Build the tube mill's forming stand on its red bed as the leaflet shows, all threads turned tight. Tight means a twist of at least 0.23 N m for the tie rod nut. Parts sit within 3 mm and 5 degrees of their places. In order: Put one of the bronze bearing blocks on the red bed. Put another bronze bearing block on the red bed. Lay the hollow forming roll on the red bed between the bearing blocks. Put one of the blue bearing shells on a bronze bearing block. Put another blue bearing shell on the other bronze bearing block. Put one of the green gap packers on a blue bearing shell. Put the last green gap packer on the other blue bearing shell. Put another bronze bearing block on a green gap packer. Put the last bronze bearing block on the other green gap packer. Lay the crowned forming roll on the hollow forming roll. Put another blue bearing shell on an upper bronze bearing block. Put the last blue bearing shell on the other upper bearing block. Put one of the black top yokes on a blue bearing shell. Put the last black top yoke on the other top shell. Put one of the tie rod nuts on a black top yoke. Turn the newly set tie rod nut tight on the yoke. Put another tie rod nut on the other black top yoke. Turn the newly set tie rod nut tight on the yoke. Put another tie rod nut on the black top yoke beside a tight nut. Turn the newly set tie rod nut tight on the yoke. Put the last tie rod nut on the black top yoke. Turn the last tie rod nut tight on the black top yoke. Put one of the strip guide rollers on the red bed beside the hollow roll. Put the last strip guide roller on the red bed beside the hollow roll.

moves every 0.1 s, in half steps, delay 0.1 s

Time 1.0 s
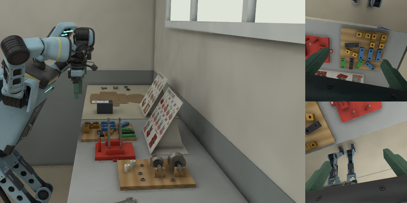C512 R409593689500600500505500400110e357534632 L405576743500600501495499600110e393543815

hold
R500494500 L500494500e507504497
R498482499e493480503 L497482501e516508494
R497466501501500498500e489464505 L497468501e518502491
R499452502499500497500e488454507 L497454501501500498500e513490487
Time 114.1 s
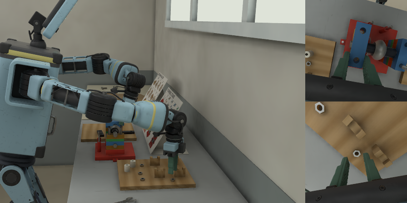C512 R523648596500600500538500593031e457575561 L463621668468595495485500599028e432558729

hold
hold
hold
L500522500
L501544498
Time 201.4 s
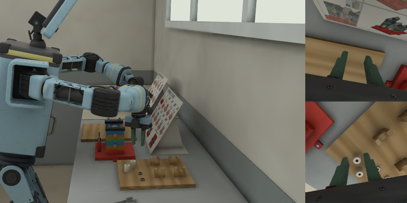C512 R486636636500600501596500473032e459572564 L476640754500600500515500401036e409562781

R513534398499426502500e457500438
R512534410499434502500e460502447
R508540438500456500500
R505540470500478500500
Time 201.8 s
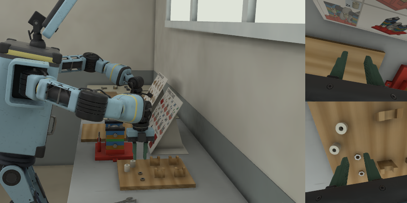C512 R489644613500600500596500528032e449572549 L476640754500600500515500401036e409562781

R502526489498490499500
hold
R500500500
hold
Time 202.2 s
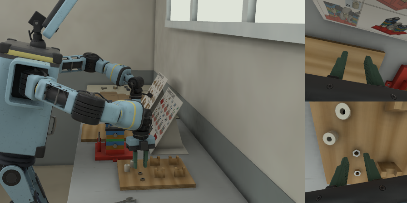C512 R489650610500600500593500538032e448574548 L476641754500600500515500401036e409562781

R500502500500502500500
R499514504500512500500
R500528507500520500500
R501536506500516500500
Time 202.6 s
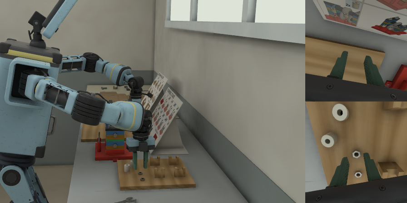C512 R489652610500600500595500532032e448574548 L476640754500600500515500401036e409562781

R502536501
R500522500
hold
R500502500502500501478
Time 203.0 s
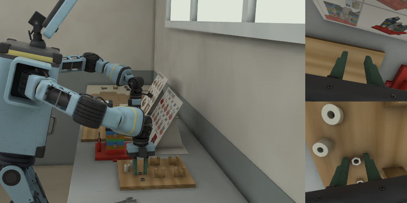C512 R489658610500600500596500527032e449577550 L476640754500600500515500401036e409562781

hold
hold
hold
hold
hold
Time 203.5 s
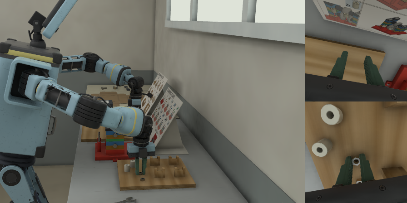C512 R490658610500600501596500527016e449577550 L476641754500600500515500401036e409562781

R497474501500498500500
R494444506499492502500
R485420523500468500500
R470414545500442500500e510464507
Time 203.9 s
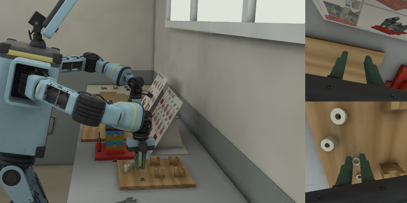C512 R489649611500600500594500533016e448575549 L476640754500600500514500401036e409562781

R459428562499422502500
R451448571499408502500
R450462572499402502500
R450462572499402502500e532484543
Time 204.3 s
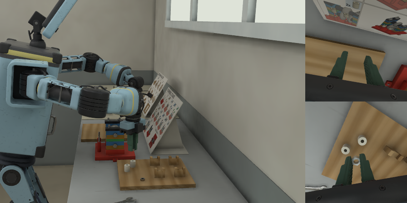C512 R479635625500600500557500582016e452570552 L476641754500600500515500401036e409562781

R449462574501402503500e533480548
R449462574501402503500e531482554
R449462574502402501500e529484558
R449462574502402501500e529482565
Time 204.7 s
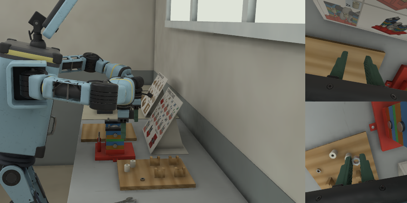C512 R467626641500600500484500599016e459566563 L476640754500600500515500401036e409562781

R449464574499402502500e528482569
R449462574500402500500e527482575
R452466569502408501500e520482571
R456472562501416503500
